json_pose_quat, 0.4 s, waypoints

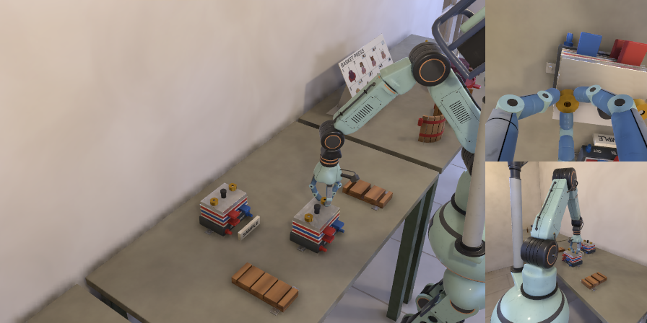R 386 256 125, 1 0 -100, 33 94 0, 22, tips 0 -17 146, 17 9 146, -17 10 146. Base. Camera -301 1522 1269, 52 -63 -57, -78 -62 -2
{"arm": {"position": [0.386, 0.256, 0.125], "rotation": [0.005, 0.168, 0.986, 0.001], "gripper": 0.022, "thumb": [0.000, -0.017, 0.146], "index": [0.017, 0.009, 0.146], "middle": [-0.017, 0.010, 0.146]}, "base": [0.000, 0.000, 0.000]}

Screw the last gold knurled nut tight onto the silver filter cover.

{"arm": {"position": [0.384, 0.257, 0.127], "rotation": [0.002, 0.580, 0.815, 0.003], "gripper": 0.006, "thumb": [0.000, -0.006, 0.141], "index": [-0.001, 0.004, 0.138], "middle": [-0.002, -0.001, 0.137]}}
